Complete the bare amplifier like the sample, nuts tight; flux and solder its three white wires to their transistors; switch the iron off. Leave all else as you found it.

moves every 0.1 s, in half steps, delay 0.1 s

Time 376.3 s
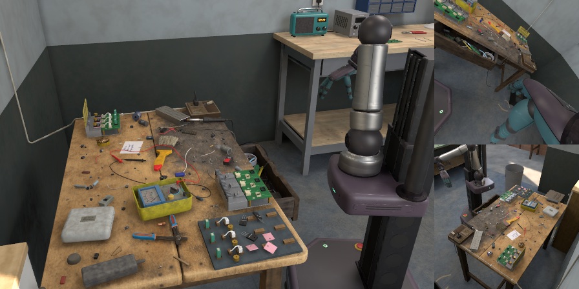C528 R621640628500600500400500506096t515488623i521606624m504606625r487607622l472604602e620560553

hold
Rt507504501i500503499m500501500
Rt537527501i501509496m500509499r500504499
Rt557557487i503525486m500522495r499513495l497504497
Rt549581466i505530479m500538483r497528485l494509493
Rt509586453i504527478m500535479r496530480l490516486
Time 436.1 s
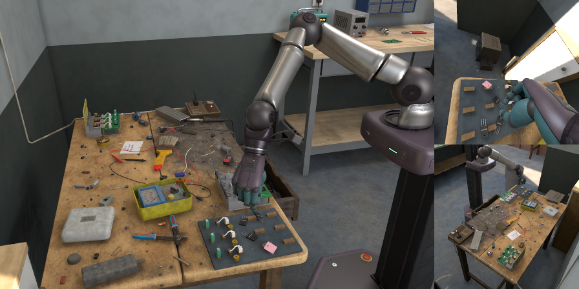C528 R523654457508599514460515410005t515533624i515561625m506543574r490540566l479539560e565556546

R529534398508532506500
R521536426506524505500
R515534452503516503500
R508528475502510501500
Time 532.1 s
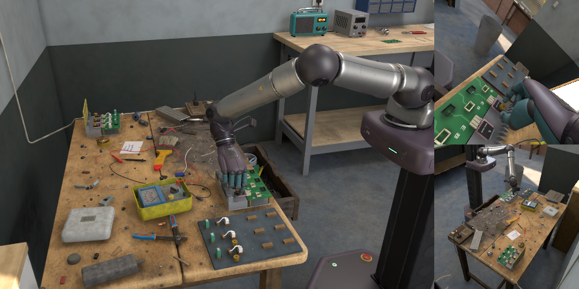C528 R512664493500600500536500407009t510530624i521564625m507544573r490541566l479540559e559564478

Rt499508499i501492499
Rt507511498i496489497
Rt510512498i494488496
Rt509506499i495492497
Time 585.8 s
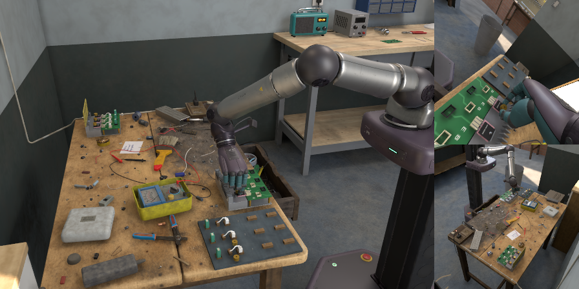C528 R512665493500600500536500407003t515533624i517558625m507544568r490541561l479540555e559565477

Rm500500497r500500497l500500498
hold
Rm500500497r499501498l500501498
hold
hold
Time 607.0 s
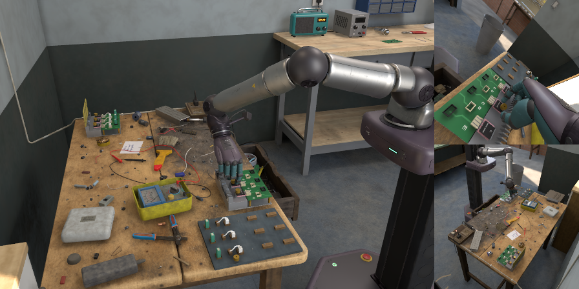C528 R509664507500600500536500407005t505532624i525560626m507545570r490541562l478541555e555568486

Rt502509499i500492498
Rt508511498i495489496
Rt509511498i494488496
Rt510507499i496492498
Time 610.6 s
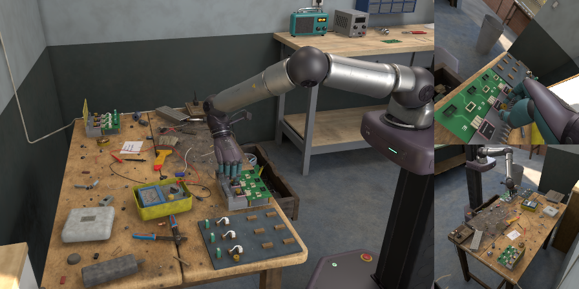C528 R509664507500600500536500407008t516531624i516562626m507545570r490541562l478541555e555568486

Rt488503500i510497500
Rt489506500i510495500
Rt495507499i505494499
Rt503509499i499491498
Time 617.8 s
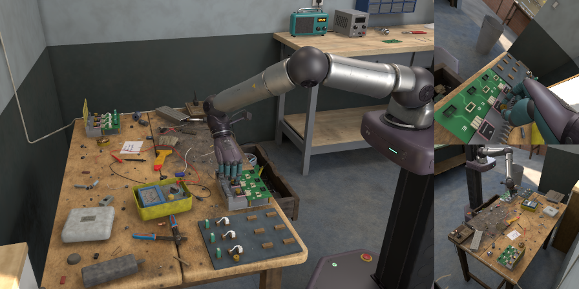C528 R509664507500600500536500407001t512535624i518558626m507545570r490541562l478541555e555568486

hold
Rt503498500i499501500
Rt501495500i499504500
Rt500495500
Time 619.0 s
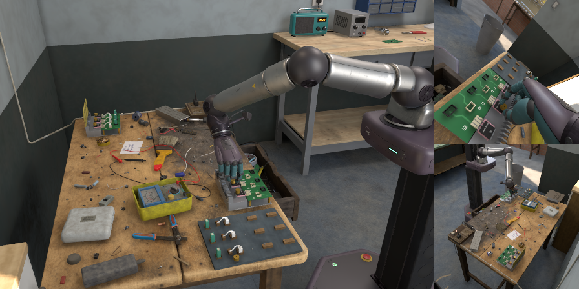C528 R509664507500600500536500407000t506539624i526554625m507545570r490541562l478541555e555568486

hold
Rt509507498
Rt509508498i496491496
Rt510509496i496490495
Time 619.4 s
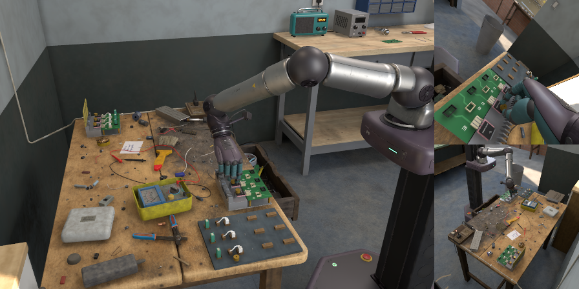C528 R509664507500600500536500407000t508537624i523556626m507545570r490541562l478541555e555568486

Rt510510496
Ri497489495
Rt509512496
Ri499487496
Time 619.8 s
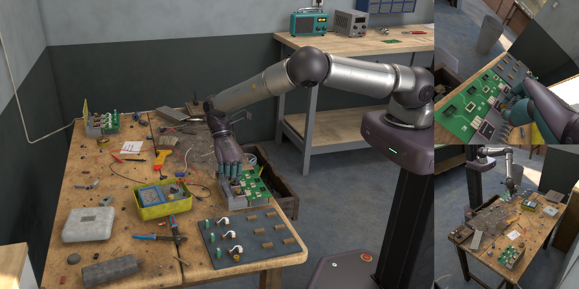C528 R509664507500600500536500407002t513535624i517559626m507545570r490541562l478541555e555568486

Rt503499500i499500500
Rt501496500i499503500
Rt501495500i500504500
Rt498496499i502502499
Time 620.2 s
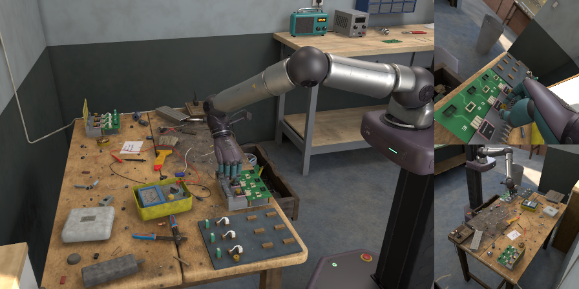C528 R509664507500600500536500407007t516532624i515562626m507545570r490541562l478541555e555568486

Rt493499500i507500500
Rt488503500i510497500
Rt489506500i510495500
Rt495507499i505494499
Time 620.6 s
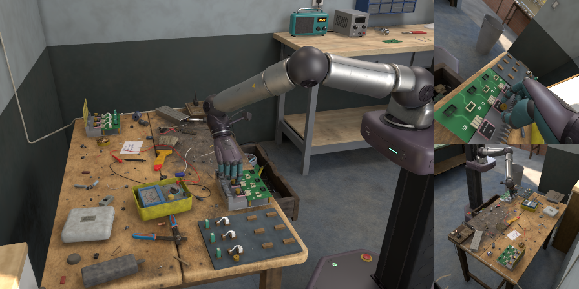C528 R509664507500600500536500407006t507532624i524561626m507545570r490541562l478541555e555568486

Rt503509499i499491498
Rt509511499i495488497
Rt509511498i494488496
Rt509507499i495492497
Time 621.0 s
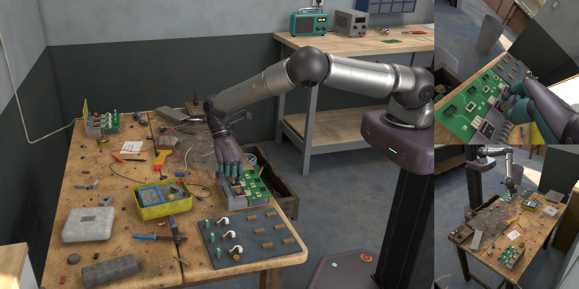C528 R509664507500600500536500407000t506539624i526554625m507545570r490541562l478541555e555568486

R500500500t510507499
Rt510508498
Rt510508497i496491496
Rt510509496i496490495
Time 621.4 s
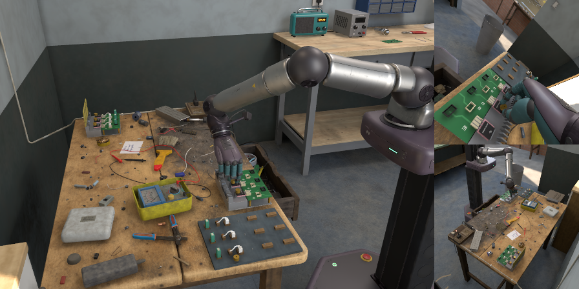C528 R509664507500600500536500407000t508538624i523556626m507545570r490541562l478541555e555568486

Rt510510496i496489495
Rt509511496
Rt508512496
Ri501487496
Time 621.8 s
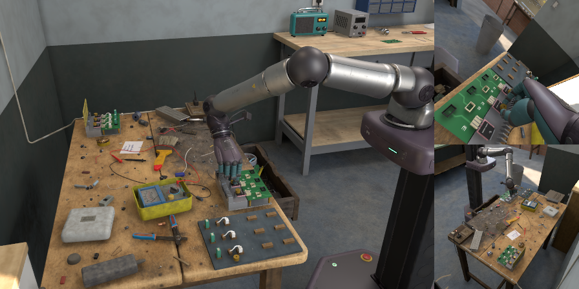C528 R509664507500600500536500407002t514535624i517559625m507545570r490541562l478541555e555568486

Rt503497500i499502500
Rt502495500i499504500
Rt500495500
Rt494497500i504501500
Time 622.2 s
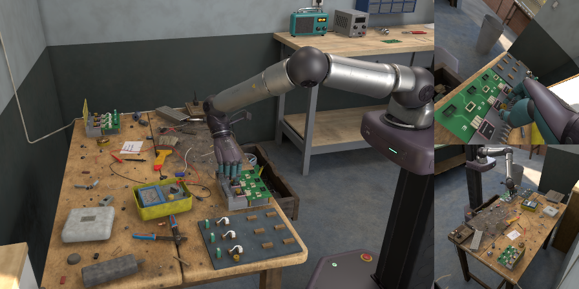C528 R509664507500600500536500407007t516532624i516562626m507545570r490541562l478541555e555568486

Rt490502500i509498500
Rt488505500i511495500
Rt492507500i507494500
Rt500508499i501493498
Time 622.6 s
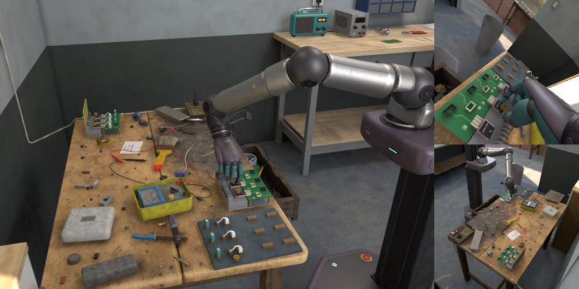C528 R509664507500600500536500407002t504534624i527558626m507545570r490541562l478541555e555568486

Rt507511498i496490497
Rt510512498i495488496
Rt510506499i496491497
Ri496491497
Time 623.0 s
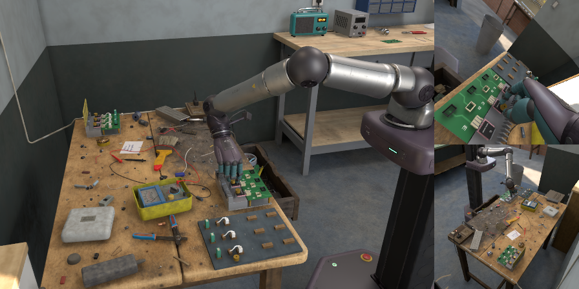C528 R509664507500600500536500407000t507539624i525555625m507545570r490541562l478541555e555568486

Rt510507498
Rt510508497i496491496
Ri496490495
Rt510510496i496489495
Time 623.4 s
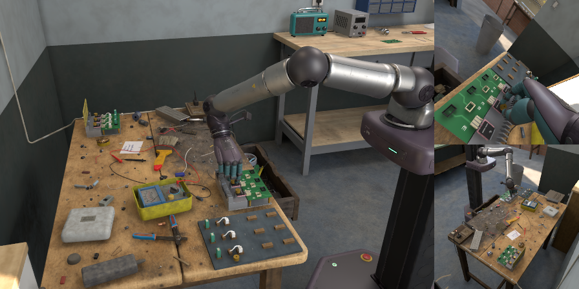C528 R509664507500600500536500407000t510537624i522557626m507545570r490541562l478541555e555568486

Ri496488496
Rt509512496
hold
Rt502498499i499500499
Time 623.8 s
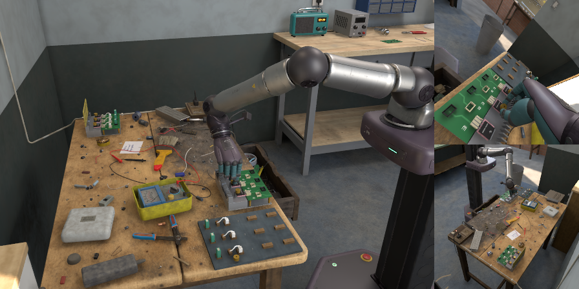C528 R509664507500600500536500407002t515535624i516559626m507545570r490541562l478541555e555568486

Rt501495499i500503499
Ri500504499
Rt497497500i503502499
Rt491500500i507500500
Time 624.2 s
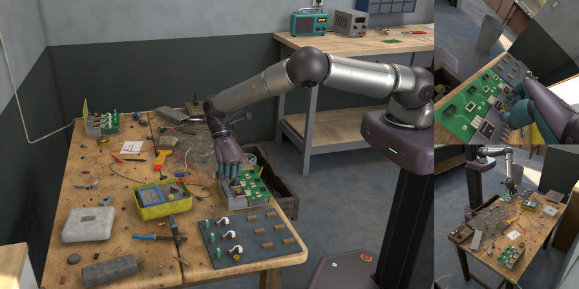C528 R509664507500600500536500407008t516531623i516563625m507545570r490541562l478541555e555568486

Rt488504500i510496500
Rt489506500i509494500
Rt497507500i504493499
Rt505509499i498491498
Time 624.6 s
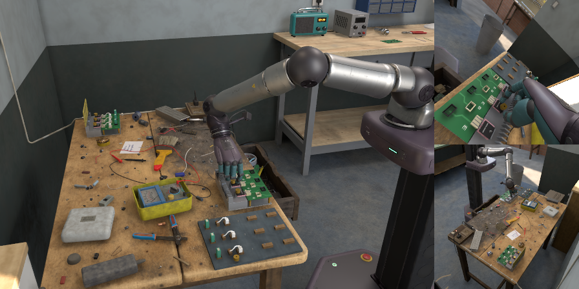C528 R509664507500600500536500407002t503535624i527558625m507545570r490541562l478541555e555568486

Rt510512498i495488497
Rt511507500i495491498
Rt509507499
Rt509507498i496491496
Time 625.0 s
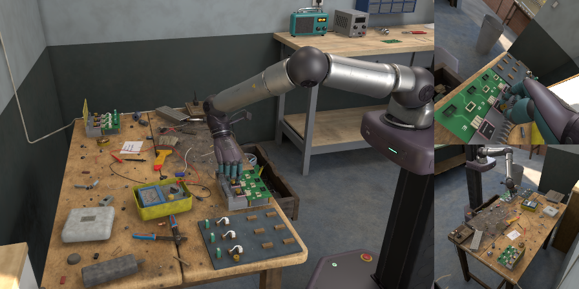C528 R509664507500600500536500407000t508538624i525555626m507545570r490541562l478541555e555568486

Rt509508497i496491496
Rt510509497i496490496
Rt510510496i496490495
Ri496489495
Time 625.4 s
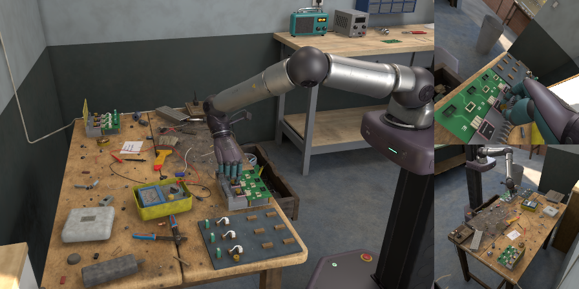C528 R509664507500600500536500407000t510537624i521558626m507545570r490541562l478541555e555568486

Rt509511496
Rt508512496i499487496
Rt504499500i499500500
Rt503497500i499502500
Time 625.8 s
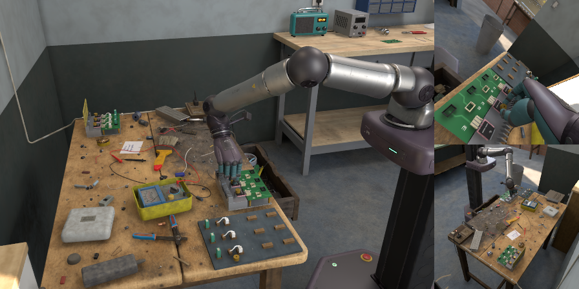C528 R509664507500600500536500407003t515535624i516560626m507545570r490541562l478541555e555568486

Rt502495500i499504500
Rt499496500i501503500
Rt493498500i505501500
Rt489503500i510497500
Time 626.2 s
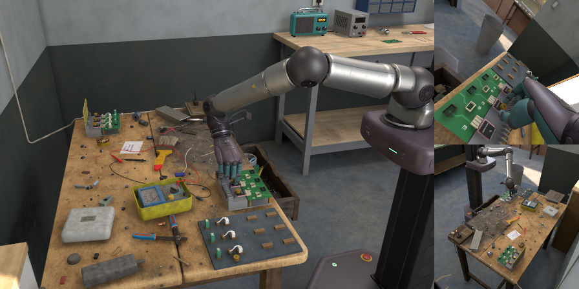C528 R509664507500600500536500407009t516530624i516563626m507545570r490541562l478541555e555568486

Rt488506500i510494500
Rt493507499i506494499
Rt501508499i500492498
Rt508511499i495489497
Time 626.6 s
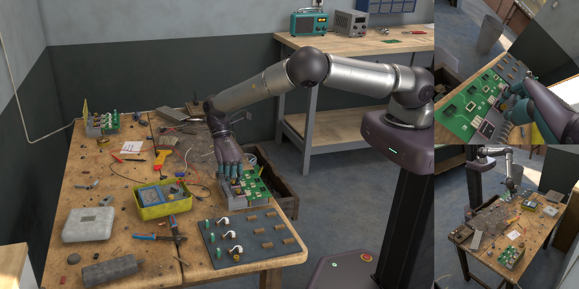C528 R509664507500600500536500407000t504537624i527556625m507545570r490541562l478541555e555568486

Rt510511498i494488496
Rt510506499i496491497
Ri497491497
Rt510507498i497491496
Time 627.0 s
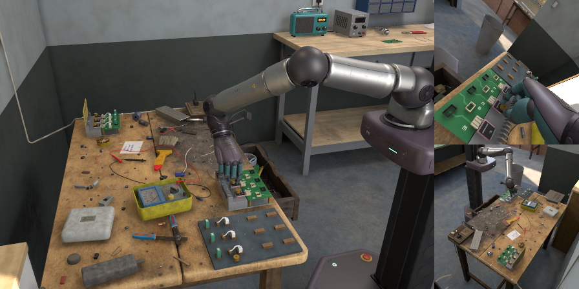C528 R509664507500600500536500407000t507539624i524556626m507545570r490541562l478541555e555568486

Rt510508497i496490496
Rt510509496i496490495
Rt510510496i497489495
Ri498488495
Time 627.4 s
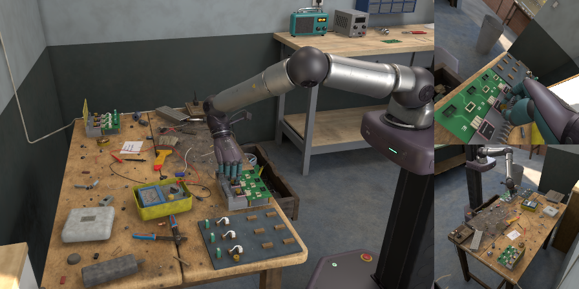C528 R509664507500600500536500407001t511536624i519558626m507545570r490541562l478541555e555568486

Rt508512496
hold
Rt503498500i499501500
Rt502495500i499504500
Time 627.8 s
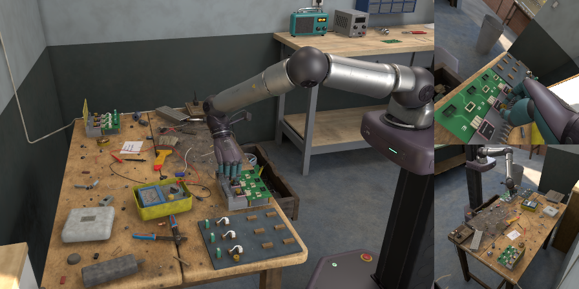C528 R509664507500600500536500407002t515535624i517559626m507545570r490541562l478541555e555568486

Rt501495500
Rt495497500i503502500
Rt490501500i508499500
Rt488505500i511496500
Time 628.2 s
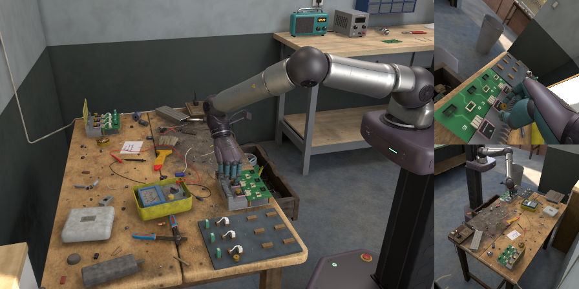C528 R509664507500600500536500407009t514530624i518563626m507545570r490541562l478541555e555568486

Rt491506500i508494500
Rt498507499i502493499
Rt505510498i496490497
Rt510512498i495488496
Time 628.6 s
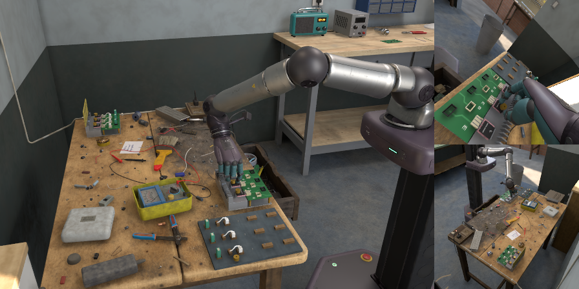C528 R509664507500600500536500407000t504537624i527556625m507545570r490541562l478541555e555568486

Rt510507499i495491497
hold
Rt509507498
Rt510508497i497490496
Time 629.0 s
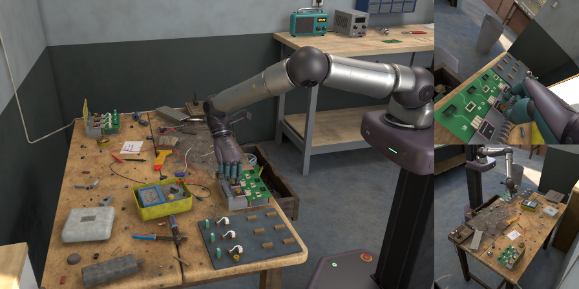C528 R509664507500600500536500407000t508538624i523556626m507545570r490541562l478541555e555568486

R502500501i496490496
Rt510510496i496489495
hold
Rt509512496i499488495
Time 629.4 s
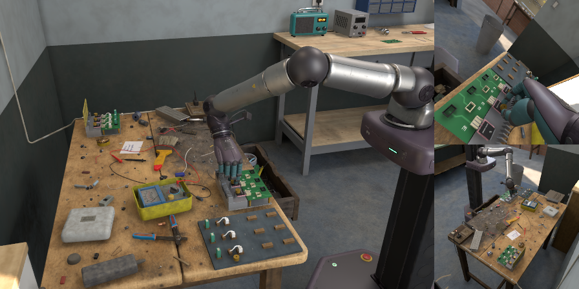C528 R509664507500600500536500407001t512536624i518558626m507545570r490541562l478541555e555568486

hold
Rt503499500i498500500
Rt502496500i498503500
Rt502495500i499504500
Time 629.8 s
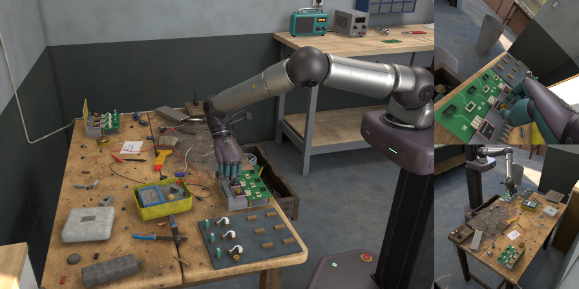C528 R509664507500600500536500407004t515534624i516560626m507545570r490541562l478541555e555568486

Rt498496500i501502500
Rt492499500i506500500
Rt488503500i510497500
Rt489506500i510495500
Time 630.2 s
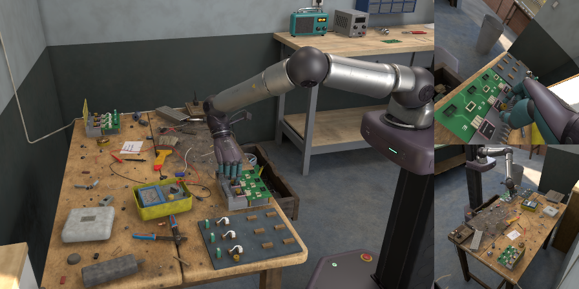C528 R509664507500600500536500407008t511530624i520562626m507545570r490541562l478541555e555568486

Rt495507499i505494499
Rt504509499i499491498
Rt509511498i495488496
Rt510511498i495488496
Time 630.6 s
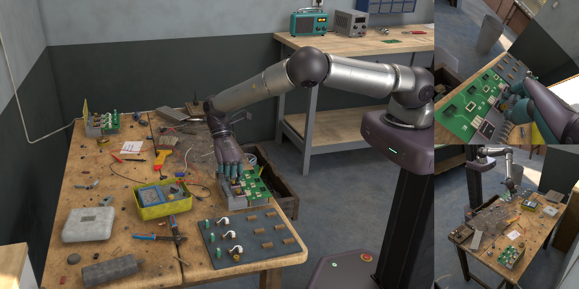C528 R509664507500600500536500407000t506539624i526555625m507545570r490541562l478541555e555568486

Rt510507499i496492497
Ri496492497
Rt510507498
Rt510508497i496491496
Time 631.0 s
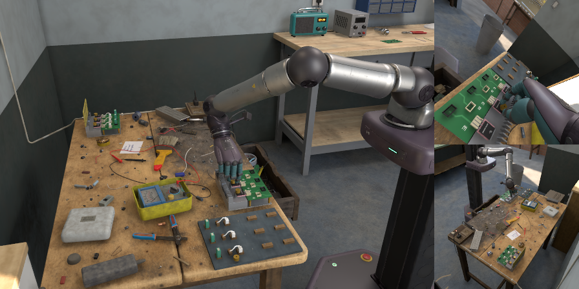C528 R509664507500600500536500407000t508538624i523556626m507545570r490541562l478541555e555568486

Rt510509496i496490495
Rt510510496i496489495
Rt509511496
Rt508512496i498487496
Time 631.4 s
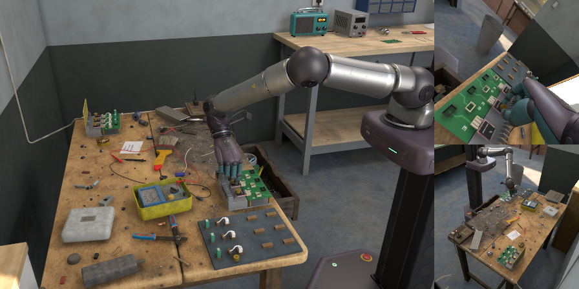C528 R509664507500600500536500407002t513535624i518558626m507545570r490541562l478541555e555568486

Ri500487496
Rt503497500i499502500
Rt501495500i499504500
Rt499495500i500504500
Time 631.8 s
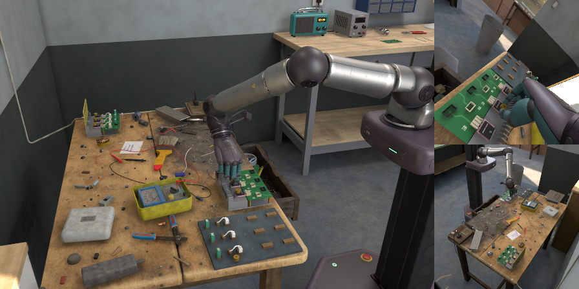C528 R509664507500600500536500407004t516534624i516561626m507545570r490541562l478541555e555568486

Rt494497500i504501500
Rt490502500i509498500
Rt489505500i511495500
Rt492507500i507494499
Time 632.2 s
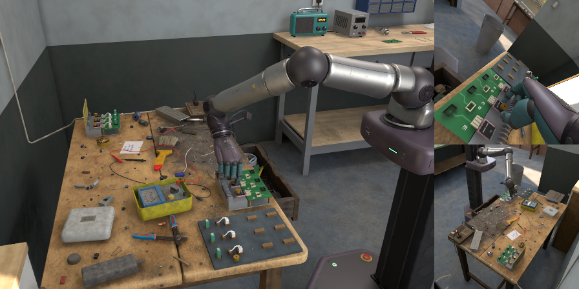C528 R509664507500600500536500407006t507532624i524561626m507545570r490541562l478541555e555568486

Rt499508499i501492498
Rt507511498i496490497
Rt510512498i495488497
Rt510507499i495491497
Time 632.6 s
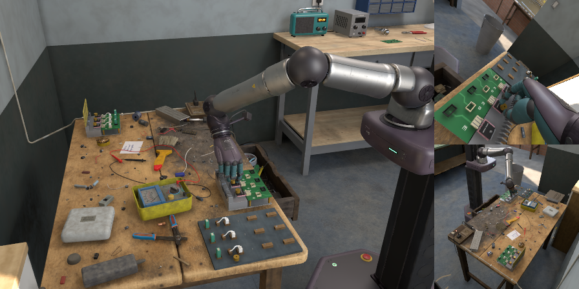C528 R509664507500600500536500407000t506539624i525555625m507545570r490541562l478541555e555568486

hold
Rt510507498i496491496
Rt510508497
Rt510509496i496490495
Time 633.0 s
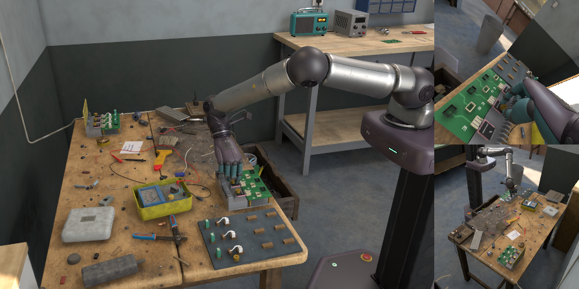C528 R509664507500600500536500407000t508537624i522556626m507545570r490541562l478541555e555568486

Rt510510496
Rt510511496i497488495
hold
Ri500487496
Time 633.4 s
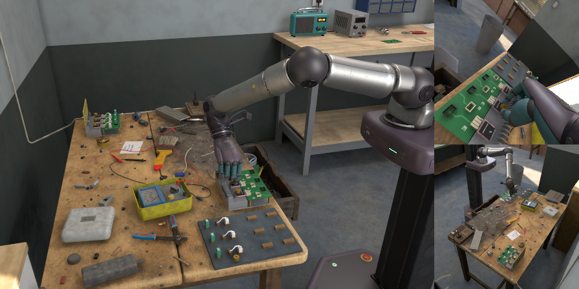C528 R509664507500600500536500407002t513535624i517559626m507545570r490541562l478541555e555568486

Rt502499500i499501500
Rt501495500i499503500
Ri500504500
Rt497497500i503502500
